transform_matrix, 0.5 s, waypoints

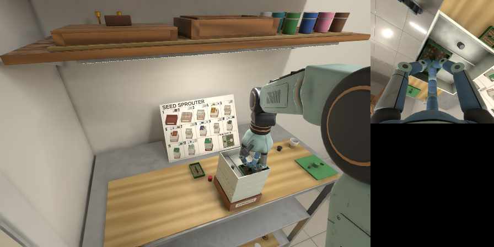R 395 -161 197, -9 -2 -100, 100 2 -9, 1, tips 0 -11 146, 7 4 144, -6 4 145. Base. Head -16 34. Camera 60 186 662, 80 -23 -56, -28 -96 0
matrix: -0.026 0.996 -0.085 0.395 0.999 0.025 -0.022 -0.161 -0.020 -0.086 -0.996 0.197; gripper: 0.001; thumb: 0.000 -0.011 0.146; index: 0.007 0.004 0.144; middle: -0.006 0.004 0.145
base: 0.000 0.000 0.000
head: -0.279 0.595

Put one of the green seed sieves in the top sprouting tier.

matrix: -0.026 0.996 -0.084 0.397 0.999 0.024 -0.022 -0.160 -0.020 -0.084 -0.996 0.196; gripper: 0.010; thumb: 0.000 -0.015 0.147; index: 0.010 0.006 0.145; middle: -0.009 0.006 0.145
